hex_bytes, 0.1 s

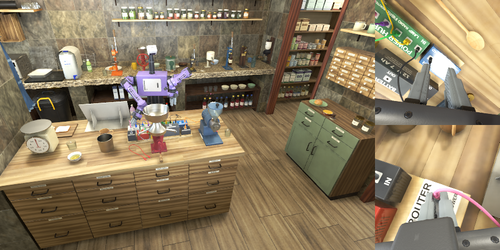R -501 1044 1667, -48 75 -45, -68 1 73, 11. L -121 890 1797, 1 100 -1, 72 -1 69, 27. Base. Camera 1128, 1 53 85, 100 -1 0

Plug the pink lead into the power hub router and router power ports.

7E67FE815800800800FFF800800800800800800B73800800800
